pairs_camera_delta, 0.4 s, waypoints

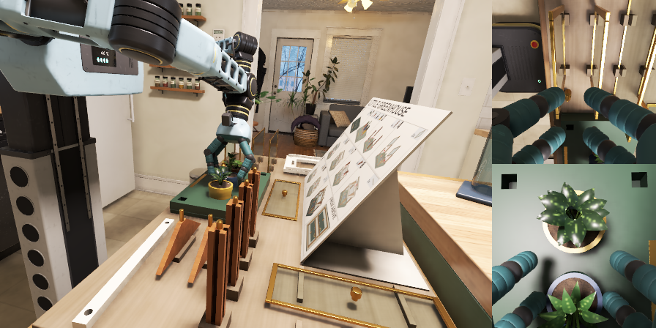R -44 22 640, -14 98 -10, -97 -12 20, 56, tips 19 -36 131, 19 36 131, -19 31 130, -19 -31 130. L -30 -177 891, -11 99 13, 97 14 -20, 14, tips 19 15 131, 19 -15 131, -19 -15 131, -19 15 131. Base. Camera 295, 7 -95 -30

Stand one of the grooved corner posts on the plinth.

R: position x=+4 y=-28 z=+3 grip=-1 thumb thumb_x=+0 thumb_y=+1 thumb_z=+0 index index_x=+0 index_y=-1 index_z=+0 middle middle_x=+0 middle_y=+2 middle_z=+2 ring ring_x=+0 ring_y=-1 ring_z=+1 | L: position x=+0 y=+0 z=+0 rotation rx=+0.0 ry=+0.0 rz=+0.0 grip=+1 thumb thumb_x=+0 thumb_y=+0 thumb_z=+0 index index_x=+0 index_y=+0 index_z=+0 middle middle_x=+0 middle_y=+0 middle_z=+0 ring ring_x=+0 ring_y=+0 ring_z=+0 | base forward=+0 left=+0 turn_left=+0.0
